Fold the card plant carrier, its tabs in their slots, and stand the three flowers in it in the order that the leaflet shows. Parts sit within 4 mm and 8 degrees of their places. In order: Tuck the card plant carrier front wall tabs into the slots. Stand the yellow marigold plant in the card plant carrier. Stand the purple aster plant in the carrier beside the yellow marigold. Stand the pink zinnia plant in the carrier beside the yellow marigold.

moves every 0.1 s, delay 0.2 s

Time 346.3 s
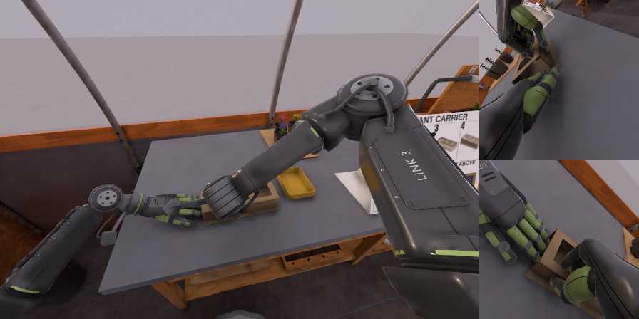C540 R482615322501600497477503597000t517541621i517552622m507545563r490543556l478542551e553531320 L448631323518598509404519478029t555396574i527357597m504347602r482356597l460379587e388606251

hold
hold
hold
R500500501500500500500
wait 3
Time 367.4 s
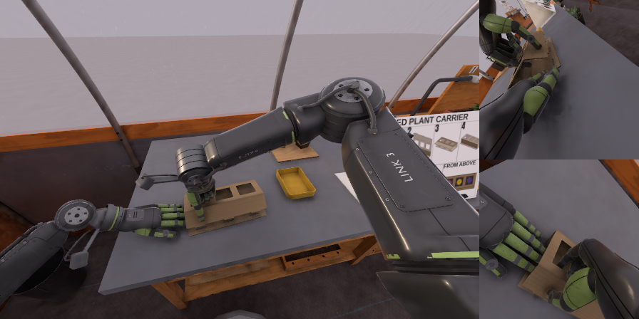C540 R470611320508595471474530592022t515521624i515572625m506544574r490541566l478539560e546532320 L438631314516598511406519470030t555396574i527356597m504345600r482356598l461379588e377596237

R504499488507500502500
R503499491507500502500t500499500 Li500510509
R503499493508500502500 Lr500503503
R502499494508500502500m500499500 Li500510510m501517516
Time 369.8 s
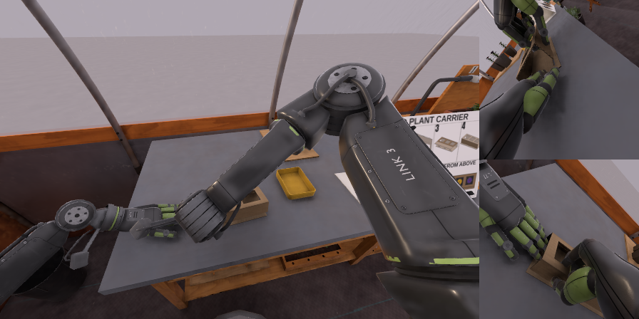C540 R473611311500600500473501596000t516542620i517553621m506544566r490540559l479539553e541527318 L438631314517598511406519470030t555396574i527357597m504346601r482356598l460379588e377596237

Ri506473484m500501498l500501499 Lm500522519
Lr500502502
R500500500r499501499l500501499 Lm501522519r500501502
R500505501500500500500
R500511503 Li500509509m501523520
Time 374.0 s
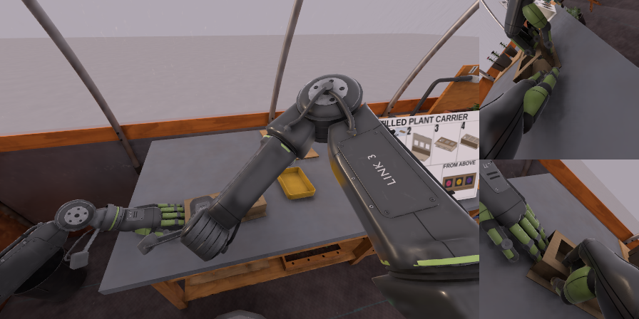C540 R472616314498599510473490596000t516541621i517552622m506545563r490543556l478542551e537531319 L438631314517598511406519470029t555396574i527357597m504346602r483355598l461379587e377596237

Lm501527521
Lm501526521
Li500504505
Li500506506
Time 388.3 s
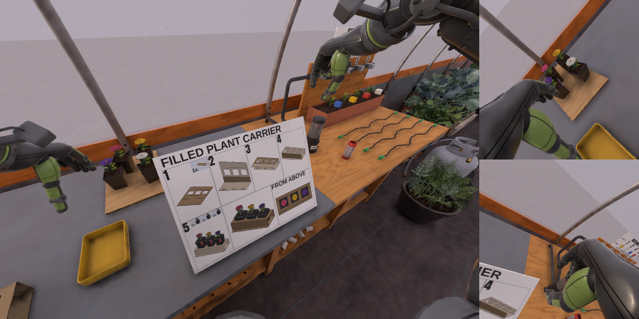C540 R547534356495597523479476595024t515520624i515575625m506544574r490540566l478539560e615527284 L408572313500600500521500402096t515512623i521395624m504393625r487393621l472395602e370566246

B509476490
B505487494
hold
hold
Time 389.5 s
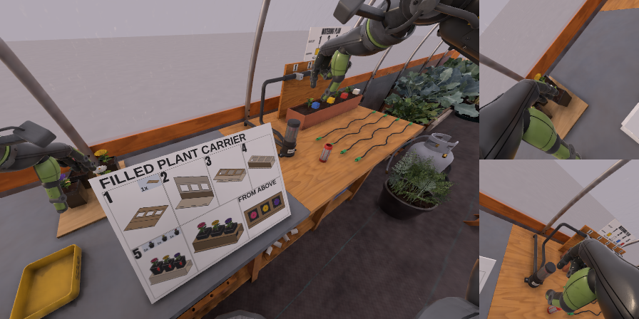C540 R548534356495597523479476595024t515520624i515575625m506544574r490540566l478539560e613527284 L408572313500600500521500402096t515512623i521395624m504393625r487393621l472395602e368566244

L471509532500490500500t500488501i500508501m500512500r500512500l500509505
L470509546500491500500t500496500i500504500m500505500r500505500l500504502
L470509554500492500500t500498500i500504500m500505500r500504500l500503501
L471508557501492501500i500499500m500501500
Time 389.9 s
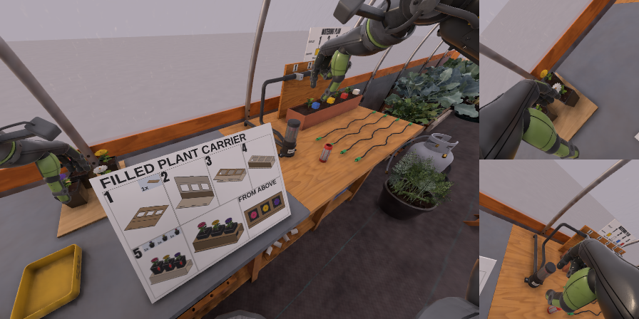C540 R548534356495597524479476595024t515520624i515575625m506544574r490540566l478539560e613527284 L398575323501600500532499405081t515501625i521405626m504405625r487405621l472405607e370568249

L473508558501493501500t500488501i500504501m500503500
L474509558501495501500t500497500i500502500
L475509556501496501500t500490501i500506501m500504500
L477507553502496501500t501476498i500514500m500509499
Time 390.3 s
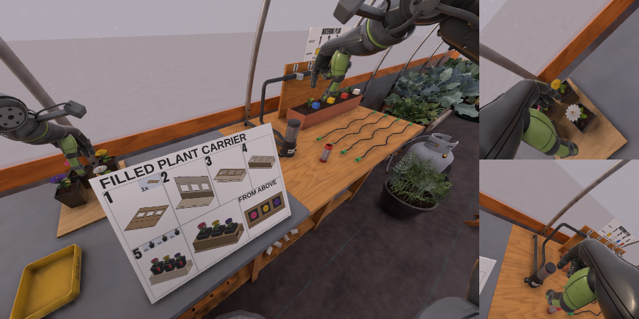C540 R548534356495597524479476595024t515520624i515575625m506544574r490540566l478539560e613527284 L386580347501600499541498409073t515496625i521407626m504408625r487408621l472406607e378569264

L482505542502496501500t500497500i500501500m500502500
L488503529t501488498i500506499m500503500
L494500515t499518499i500491499m500494500l501502501
hold
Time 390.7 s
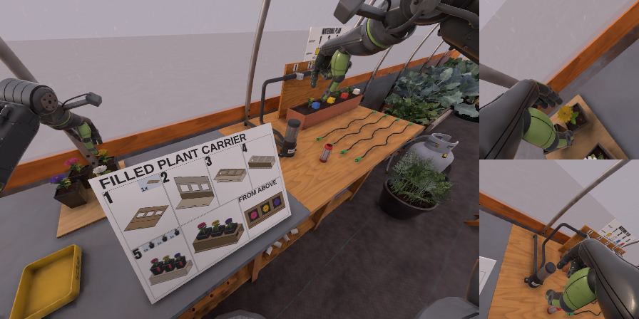C540 R548534356495597523479476595024t515520624i515575625m506544574r490540566l478539560e613527284 L377583367501600499546499411053t516483625i521415626m504413625r487408621l472406607e388565277

L499498500m500496500l500501500
Ll500499500
L500499499
L500501499l500499500
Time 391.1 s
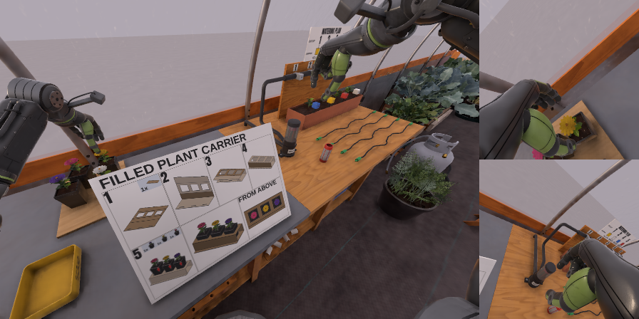C540 R548534356495597524479476595024t515520624i515575625m506544574r490540566l478539560e613527284 L376583370500600500546500411073t515497624i521409626m504409625r487408621l473408608e388564278

L499509498500499500500
L499519498e496508494
L499527497500499500500
L498530497500499501500
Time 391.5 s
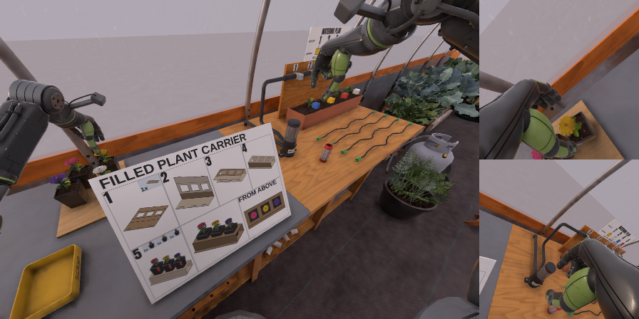C540 R548534356495597524479476595024t515520624i515575625m506544574r490540566l478539560e613527284 L376586370500600500547500412074t515498624i521409625m504409625r487408621l473407608e388566277

L499528498500499500500
L499523499500499500500
L500518498
L500514498
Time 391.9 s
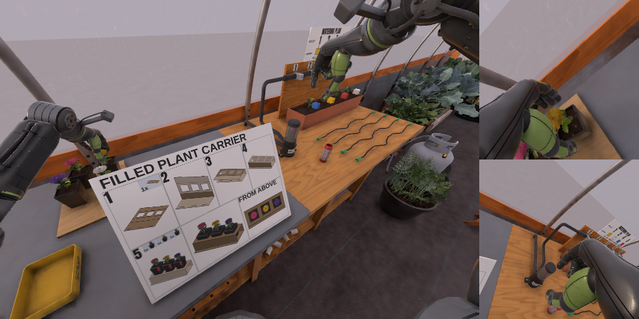C540 R548534356495597524479476595024t515520624i515575625m506544574r490540566l478539560e613527284 L376599370500600500548500412074t515498624i521409625m504409625r487408621l473407608e387572274

L500507499
hold
hold
hold
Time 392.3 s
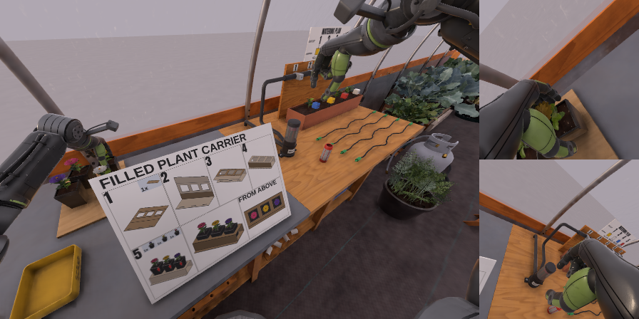C540 R548534356495597524479476595024t515520624i515575625m506544574r490540566l478539560e613527284 L376604369500600500549500413074t515498624i521409625m504409625r487408621l473407608e387574274

hold
Lt500493500i500505500m500506500r500506500l500505501
Lt500487500i500512500m500512500r500512500l500511501
Lt500487500m500512500r500512500l500512501
Lt500490500i500511500m500510500r500511500l500505500
Lt501492500i500502500m500501500r500503500l500502500
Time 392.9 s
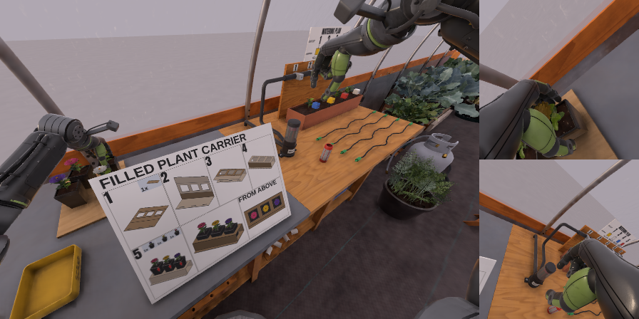C540 R548534356495597524479476595024t515520624i515575625m506544574r490540566l478539560e613527284 L376604369500600500549500413058t515489624i521416626m504417625r488416621l473415609e387574274

Lt502475496i500509499m500504499r500503500
Lt503459489i500517497m500507498r500505499
Lt503458487i500521496m501510497
L500497499t502457485i500526494m501515496l500504500
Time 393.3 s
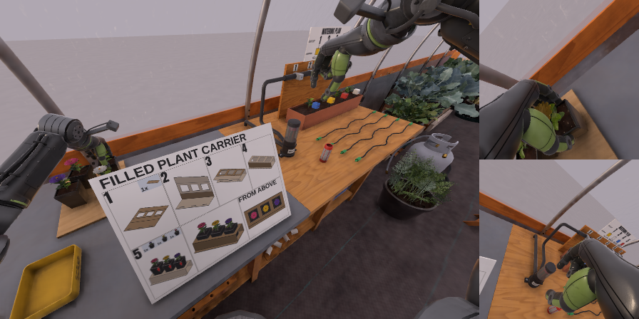C540 R548534356495597524479476595024t515520624i515575625m506544574r490540566l478539560e613527284 L376604369500600500549500413051t516485624i521419626m504419625r487420622l473419609e387574274

L500487499m501516496l500505500
L500474499m500515497
L500458499t501461487i499523495m500514497r501506499
L500446498t500466490i499519497m500512498r501505499
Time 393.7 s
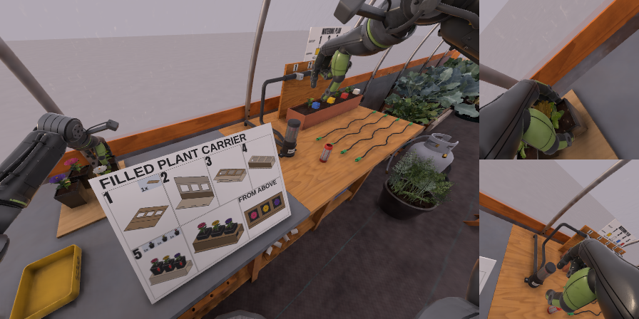C540 R548534356495597523479476595024t515520624i515575625m506544574r490540566l478539560e613527284 L376601369500600500549500413049t516484625i521420625m504420625r487420622l473423609e387572274

L500439493t500471493i500516498m501510498
L499440484500499500500t499475494i500514498m501509498r500504500
L497455464500498500500t499478495i500513498r500503500e483485483
L495473445500497500500t498479496m500508499e470499464
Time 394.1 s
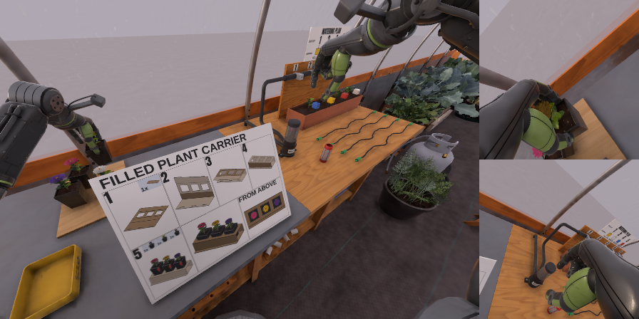C540 R548534356495597523479476595024t515520624i515575625m506544574r490540566l478539560e613527284 L375578368500600500549500413050t516485625i521419625m504420625r488420621l473424609e387561277

L493488435500497500500t499476495i500514498
L493494432500497500500t500469493i500516498m500510498r501504499
L491499432499497499500t502464490i500518497m500511497r501505499
L488501433499497499500t502462489i500520496m500512497
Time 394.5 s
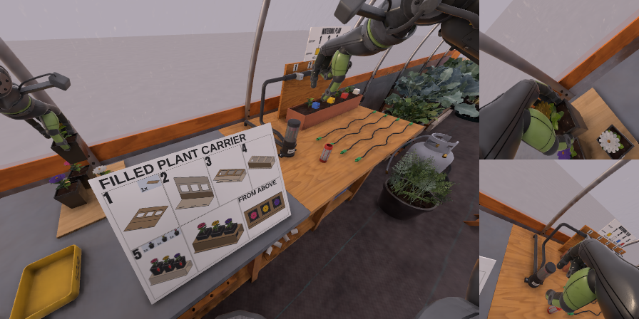C540 R548534356495597524479476595024t515520624i515575625m506544574r490540566l478539560e613527284 L373568345499600501552501415050t514486624i521420625m504420625r487420622l473424609e374563259

L486502433499497499500
L485502432499497499500
L484502432499497500500i499519497
L484501432499497500500t502465491i499518497m501511498
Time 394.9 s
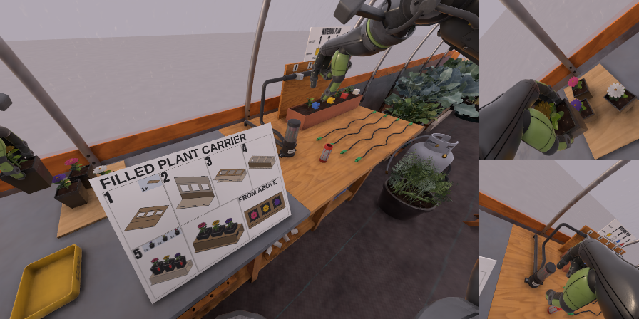C540 R548534356495597523479476595024t515520624i515575625m506544574r490540566l478539560e613527284 L368569317499600501556501417050t515485624i521420625m504420625r488420621l473424609e365563231

L485501433499497499500t502468492i499517498m501510498r500504500e514456407
L485501434500497499500t501470493i500516498e527458413
L482501435t501472494i500515498m500509498
L480502436500499500500t501473494i500514498
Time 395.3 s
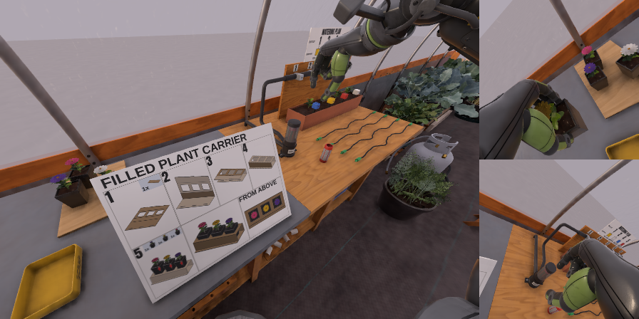C540 R548534356495597524479476595024t515520624i515575625m506544574r490540566l478539560e613527285 L361570289499600500560500420050t515485624i521420625m504420625r488420622l473424609e371547194

L479504437499499500500t501474494
L478504438t501474495
L478504437t501472494i499515498
L478507439t502469493i499516498m500510498e533514467
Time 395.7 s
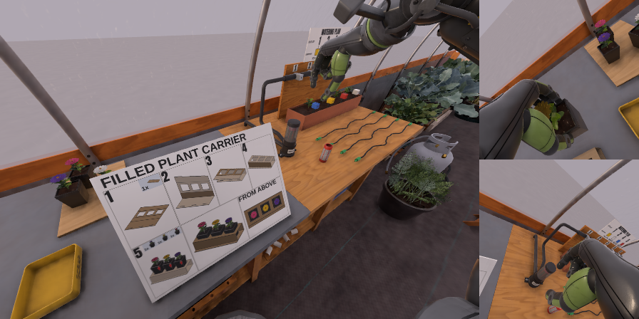C540 R548534356495597524479476595024t515520624i515575625m506544574r490540566l478539560e613527285 L352571262499600500561501421050t515485624i521420626m504420625r488420622l473424609e388542168

L481519448t502468492i499517497e528518474
L485532460t502467492m500511498e522519481
L492536477r500505499
L497531493
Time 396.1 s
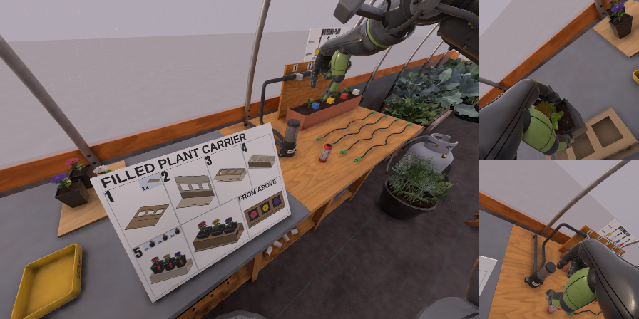C540 R548533356495597524479476595024t515520624i515575625m506544574r490540566l478539560e613527285 L343578237499600500561501421050t515485624i520420626m504420625r488420622l473424609e400549157

L500517501i500517497
L501505501500499500500
hold
Lt501468492
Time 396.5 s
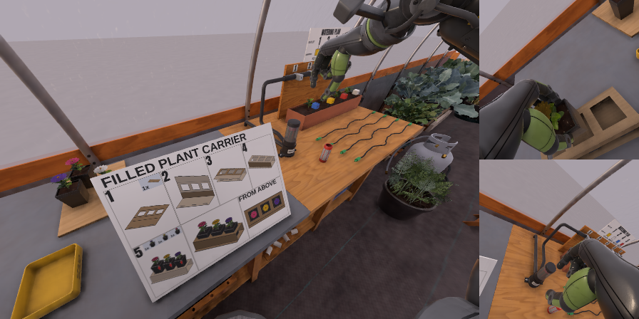C540 R548534356495597524479476595024t515520624i515575625m506544574r490540566l478539560e613527285 L342589233500600500561500421050t515485624i520420625m503420625r487421621l473424609e402551155

hold
hold
L500499503
L500498503
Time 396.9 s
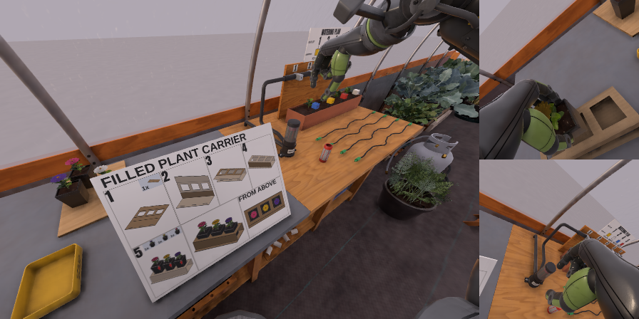C540 R548533356495597524479476595024t515520624i515575625m506544574r490540566l478539560e613527285 L342589233500600500562501421050t515485624i520420625m503420625r487421621l473424609e402551155

hold
L500499502t501469493i500516498m501510498
hold
L500499501
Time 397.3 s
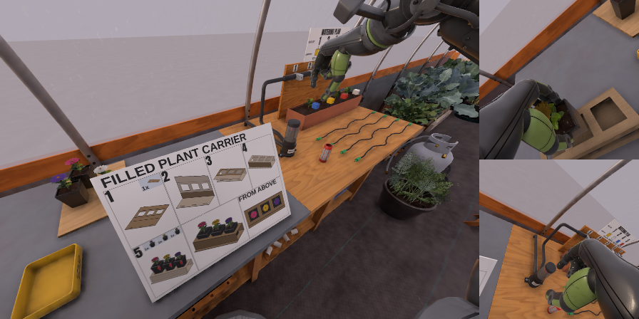C540 R548533356495597524479476595024t515520624i515575625m506544574r490540566l478539560e613527285 L342588234500600500562501421050t515485624i521420625m504420625r487421621l473424609e402551155

L499503499500501500500
L497512496499502501500
L497520495499502501500t500470493r500504500
L499524497
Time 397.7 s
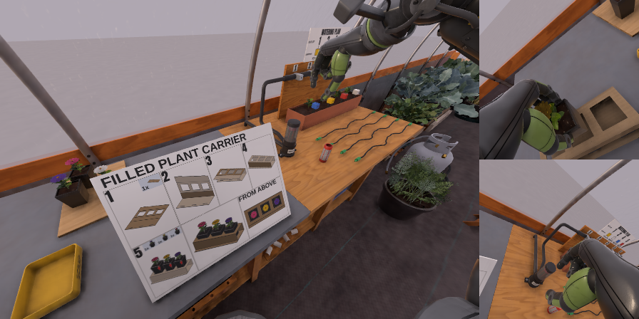C540 R548534356495597524479476595024t515520624i515575625m506544574r490540566l478539560e613527285 L341591233499600500561500421050t515485624i521420626m504420626r487421621l473424609e402552155

L500524500
L500522502i500515497
L500518502
L501514501
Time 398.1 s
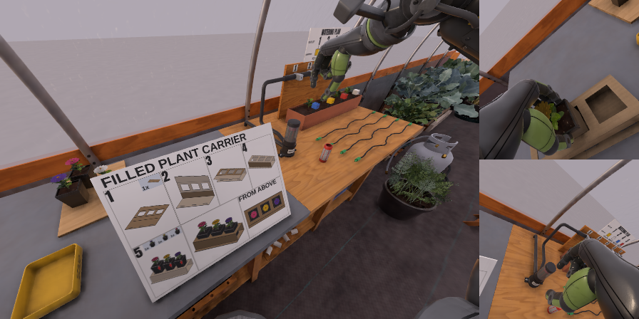C540 R548533356495597524479476595024t515520624i515575625m506544574r490540566l478539560e613527285 L341601232499600500560500420050t515485624i521420626m504420626r487420622l473424609e403555155

L501509500
hold
L500501501t501469493i500516498
L500501501e499506500
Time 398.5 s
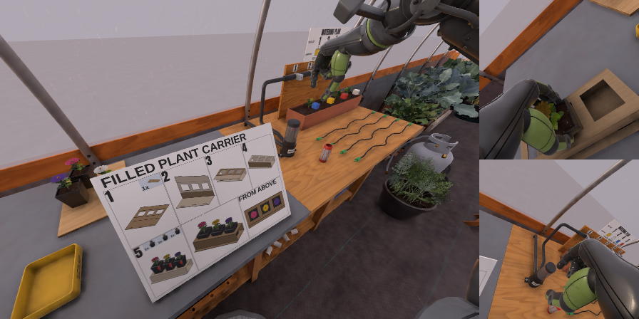C540 R548534356495597524479476595024t515520624i515575625m506544574r490540566l478539560e613527285 L341606232499600500560501420050t515485624i521420625m504420626r487420622l473424609e403556154

Le500505500
hold
hold
L500499501
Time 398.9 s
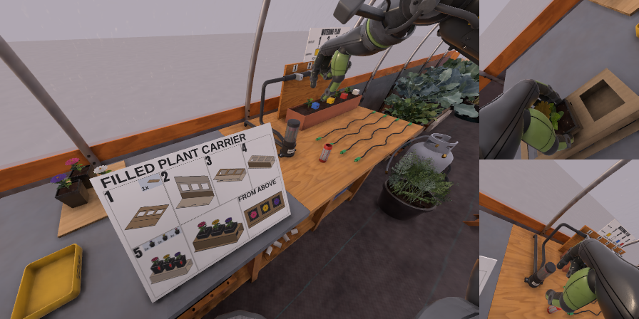C540 R548534356495597524479476595024t515520624i515575625m506544574r490540566l478539560e613527285 L341606232499600500560500420050t515485624i521420625m504420626r487420622l473424609e403557154

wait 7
Lt501478496i499511499m500507499r501503499
Lt500493500i500503500m500502500r500501500
Lt500501500i500499500m500499500r500499500l500499500
Lt500503500i500497500m500497500r500496500l500496500
Lt500506500i500495500m500495500r500494500l500493500
Lt500514499i500486499m500486499r500487500l500485499
Lt500511500i500491500m500491500r500491500
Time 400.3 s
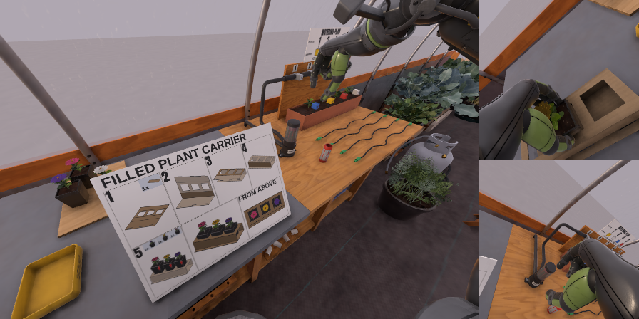C540 R548534356495597524479476595024t515520624i515575625m506544574r490540566l478539560e613527285 L341606232499600500560500420055t515488624i521418626m504418626r488418622l473422609e403557154

Lt500506500i500495500l501493499
L500496501t500499500i500501500l500498499
L501485501t500498500m500501500l500499500
L501470501
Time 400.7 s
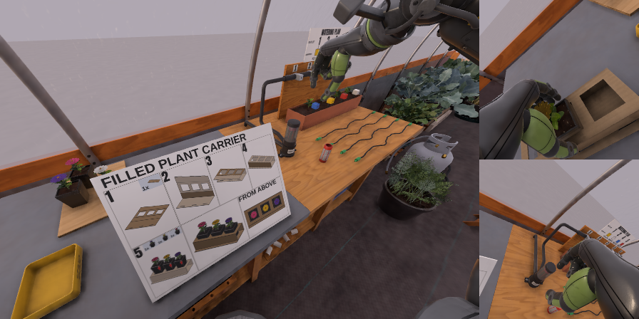C540 R548534356495597524479476595024t515520624i515575625m506544574r490540566l478539560e613527285 L341606232499600500560500420077t515500624i521408625m504408626r488408622l473408608e403557154

L500453503500501500500
L499444512500502500500
L498456535500505499500
L499473556500507499500e459490533
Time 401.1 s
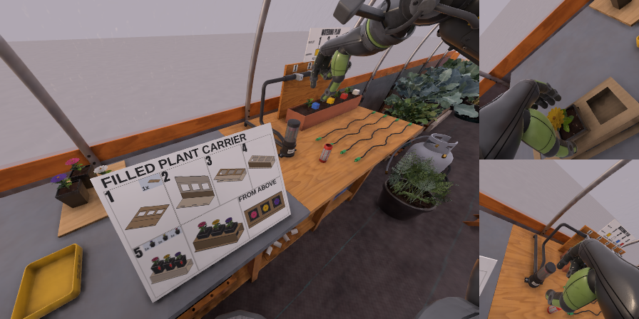C540 R548534356495597524479476595024t515520624i515575625m506544574r490540566l478539560e613527285 L341591233499600500559501420074t515498624i521409625m504409626r488408622l472407608e401551156

L505485567500507499500e458493538
L511490569500504500500e461495541
L516492569e463498545
L518492568500501501500e465503549
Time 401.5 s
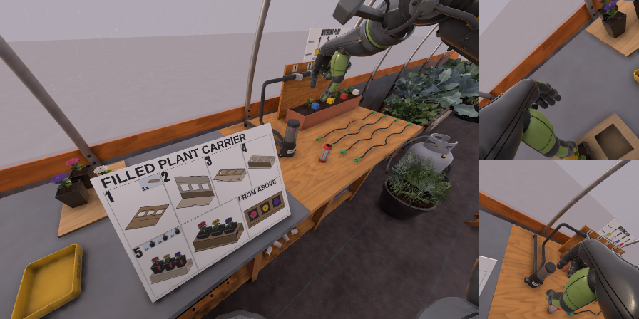C540 R548534356496597524479476595024t515520624i515575625m506544574r490540566l478539560e613527285 L342580256500600500552500415074t515498624i521409625m504409626r488408622l472407608e384547171

L518493568
L517493568500501500500
L517494568
L518496567501501500500
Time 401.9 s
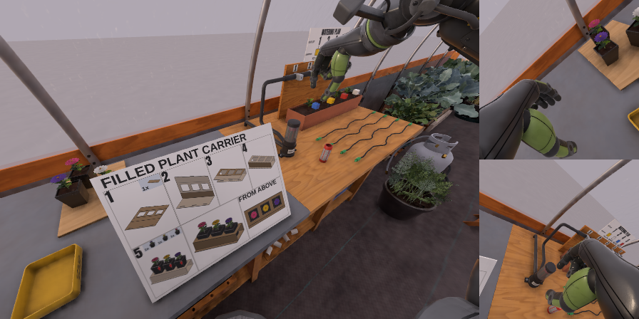C540 R548534356495597524479476595024t515520624i515575625m506544574r490540566l478539560e613527285 L349577285500600499551500414074t515498624i521409625m504409626r488408622l472407608e369551196

L519502566
L519508566501502501500
L519512564500503501500e504513564
L518514559
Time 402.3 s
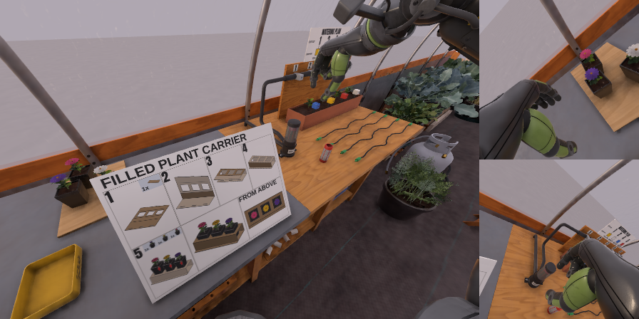C540 R548534356496597524479476595024t515520624i515575625m506544574r490540566l478539560e613527284 L356577313500600500550500413074t515498624i521409625m504409626r488408622l472407608e365560226

L515511546501502500500
L511509531
L505504515501501501500
hold
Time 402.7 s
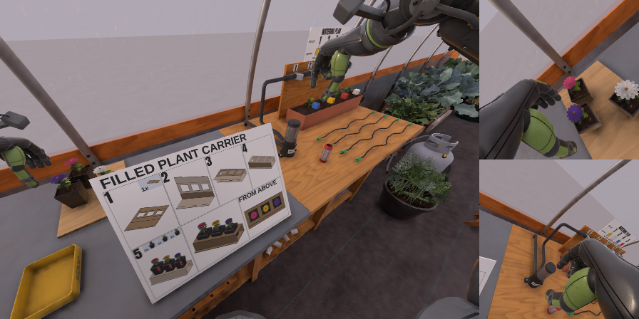C540 R548534356495597523479476595024t515520624i515575625m506544574r490540566l478539560e613527284 L363582336501600499547499412074t515498624i521409625m504409626r488408622l472407608e368563245

hold
hold
hold
hold
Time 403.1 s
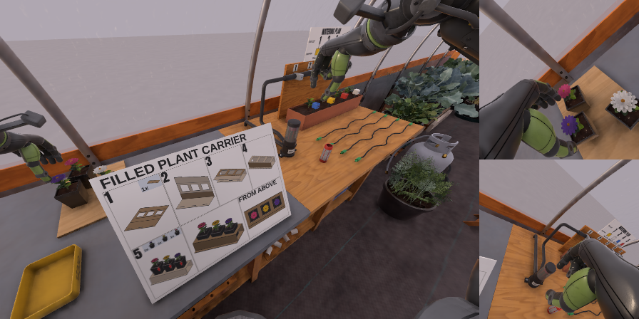C540 R548534356495597524479476595024t515520624i515575625m506544574r490540566l478539560e613527284 L364583338500600500547500412074t515498624i521409625m504409626r488408622l472407608e369564246

L500499498
L500498497
hold
L501499498
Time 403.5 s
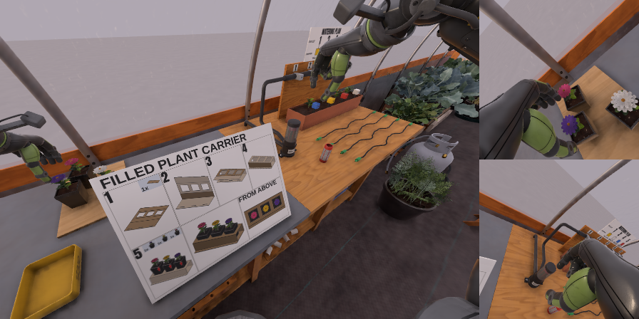C540 R548534356495597523479476595024t515520624i515575625m506544574r490540566l478539560e613527284 L364583338500600500547500412074t515498624i521409625m504409626r488408622l472407608e369564246

L501499499
Lt500499500i500502500m500501500r500501500
L501505499t500494500i500504500r500504500l500503501
L502516498t501479499i500511500m500505499
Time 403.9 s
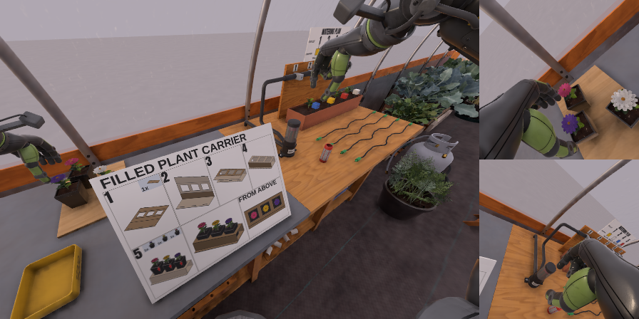C540 R548534356495597524479476595024t515520624i515575625m506544574r490540566l478539560e613527284 L364583338500600500547500412074t515498624i521409625m504409626r488408622l472407608e369564246

L502526498t500491500i500505500m500503499r500503500
L501530499500499500500t501479498i500512500m500509499
L501529499t500510500i500496500m500500501
L501526498
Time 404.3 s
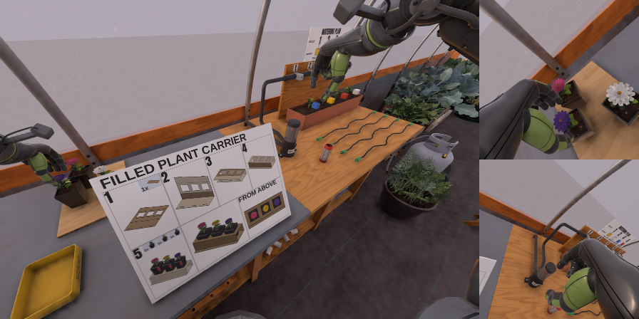C540 R548534356495597524479476595024t515520624i515575625m506544574r490540566l478539560e613527284 L364593338500600500547500412052t515483624i521418625m504414625r488412622l472410609e368567243

L500522498i500492500
L500517499m500499500
L501510499
L501504499
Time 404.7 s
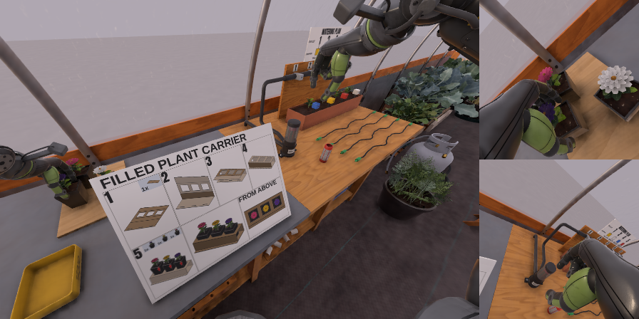C540 R548534356495597524479476595024t515520624i515575625m506544574r490540566l478539560e613527284 L364603337500600500547500412065t515493624i521413625m504413626r488412622l472410609e368570241

hold
hold
hold
hold
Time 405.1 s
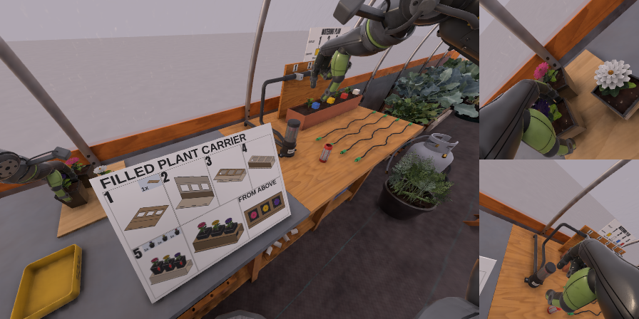C540 R548534356495597524479476595024t515520624i515575625m506544574r490540566l478539560e613527284 L364605337500600500547500412065t515493624i521413625m504413626r488412622l472410609e368570241

Lt500498500i500501500m500501500r500501500l500501500
Lt500488500i500512500m500512500r500512500l500512500
Lt500487500i500506500m500503499r500507500l500506500
Lt500495500i500504500m500504500r500504500l500504500
Lt500493499i500504499m500503499r500501500l500504500
